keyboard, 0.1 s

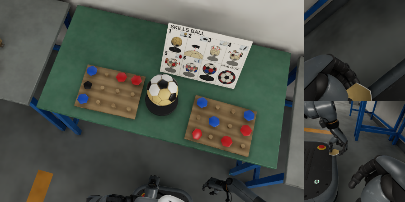R 345 1931 82, -26 91 -33, -78 0 62, 16, tips 16 24 124, 26 69 125, 6 44 75, -13 40 67. L 21 2067 119, -5 97 -25, -17 -26 -95, 34, tips 17 -22 123, 26 -72 124, 6 -73 124, -13 -40 67. Base. Camera 2334, 0 95 33, 100 0 0

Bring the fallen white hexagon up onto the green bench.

L> r1 s2 i2 x1
